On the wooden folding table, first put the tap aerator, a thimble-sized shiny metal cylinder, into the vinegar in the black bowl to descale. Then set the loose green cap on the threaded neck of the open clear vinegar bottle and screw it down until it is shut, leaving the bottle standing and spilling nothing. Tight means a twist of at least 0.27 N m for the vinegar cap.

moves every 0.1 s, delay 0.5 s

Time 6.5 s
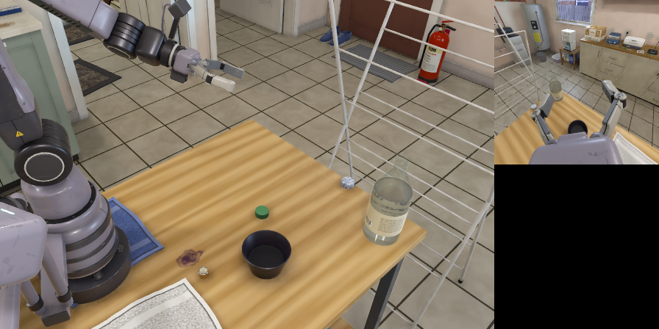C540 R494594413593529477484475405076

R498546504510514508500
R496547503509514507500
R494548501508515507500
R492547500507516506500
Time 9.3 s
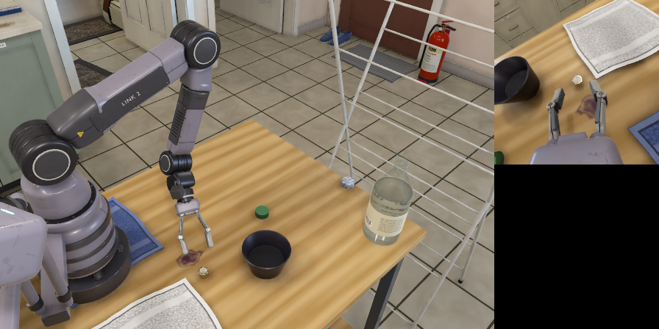C540 R469699409527563427406500465045

R503509493
R501505496
hold
hold
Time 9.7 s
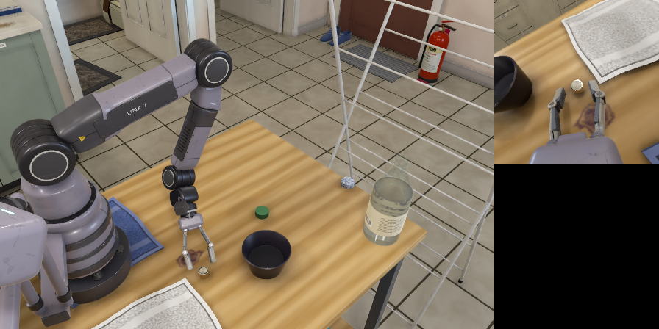C540 R471705404528563427407500464042

R500500500500500500467
hold
hold
hold
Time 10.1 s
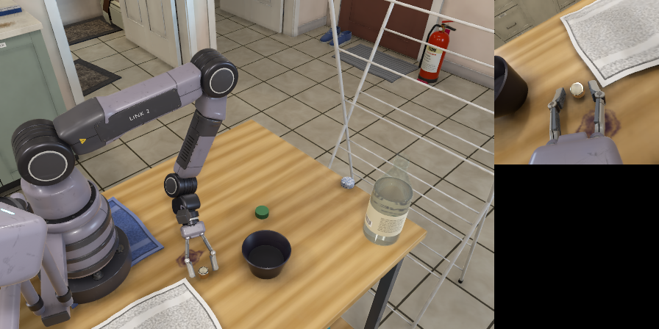C540 R472708401528563427407500464042

hold
hold
hold
hold
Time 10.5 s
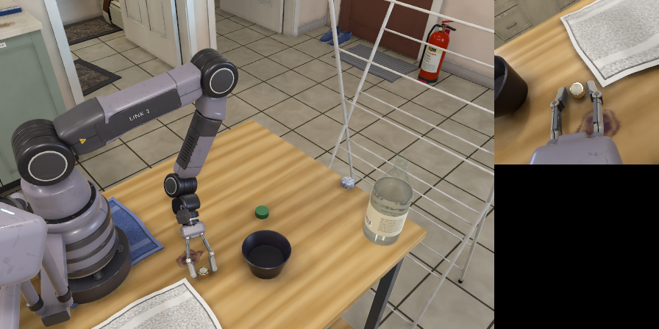C540 R472708401528563427407500464031

hold
hold
R501490500
R502478500501499500500
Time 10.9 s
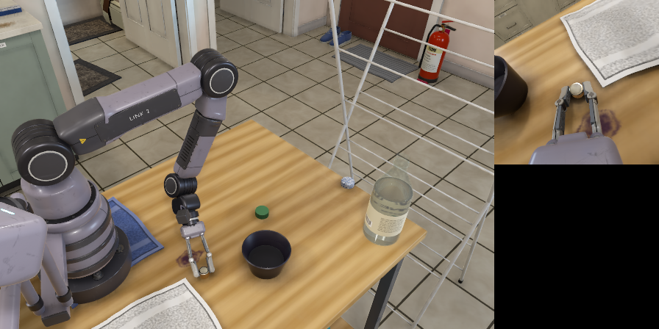C540 R472708401528563427407500464023

R504467500502497501500
R507460501502495502500
R514457503503492503500
R521460504505488504500
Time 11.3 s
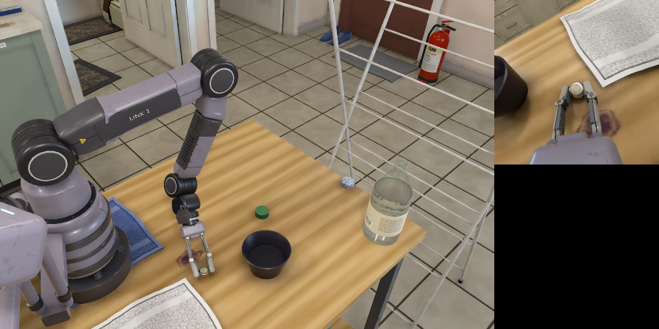C540 R472708401528563427407500464022

R529475506506486505500
R535491507506484505500
R538503508507484505500
R539508508507484505500
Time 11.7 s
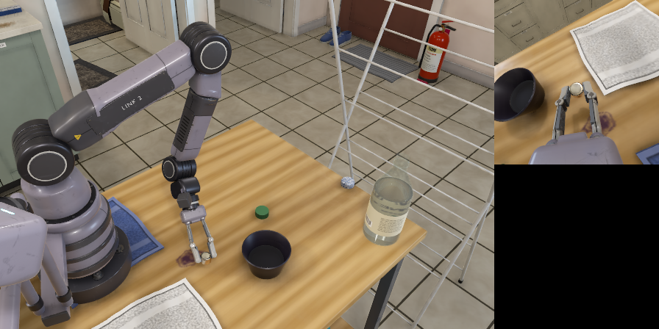C540 R475693402531565431409499459022

R536510507507485504500
R532509507506486504500
R526507506505489503500
R518504504503492502500
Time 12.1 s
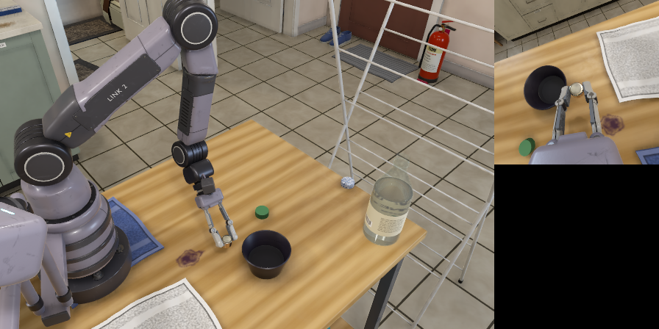C540 R488684404539573445420498440022

R509502502502496501500
hold
hold
hold
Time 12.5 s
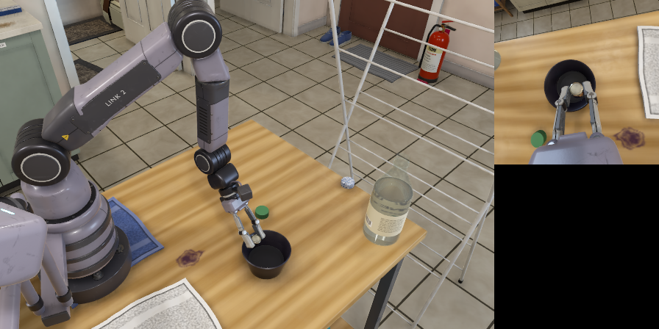C540 R503688407544580461435499424022

R502508499
R504517498
R505524497
R506527497
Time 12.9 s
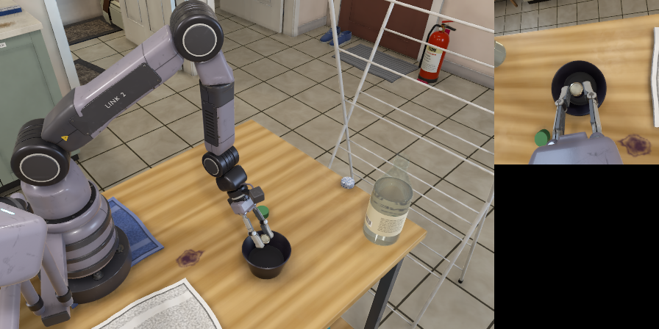C540 R506688408545582465439500421022

R505524497
R504519498
R502515498
R501512499
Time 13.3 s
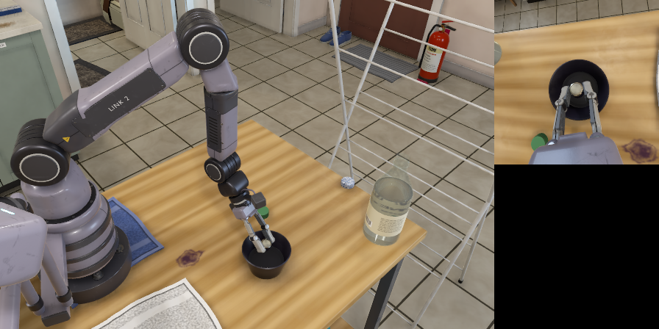C540 R507693407545582465439500421022

R501507500
R501502500
hold
hold
